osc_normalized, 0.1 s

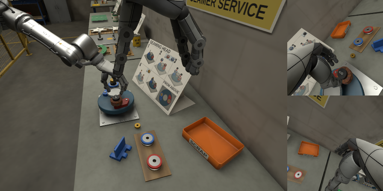R 602 116 1332, 0 0 -100, 100 0 0, 104, tips 9 -10 133, 25 112 135, 7 113 135, -11 113 131. L 474 492 1024, 0 -1 -100, -98 21 0, 45, tips 14 -20 134, 26 -81 135, 7 -81 136, -11 -44 71. Camera 566 -137 1457, 5 80 -60, 100 -8 -2

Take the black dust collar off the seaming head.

[0.000, 0.000, 0.000, 0.000, 0.000, 0.000, -1.00, 0.000, 0.000, 0.000, 0.000, 0.000, 0.000, 0.000, 0.000, 0.000, 0.000, 0.000, 0.000, 0.001, -0.001, -0.057, 0.007, 0.003, 0.002, 0.12, 0.000, 0.000, 0.000, 0.000, 0.000, 0.000, 0.000, 0.000, 0.000, 0.000, 0.000, 0.000]
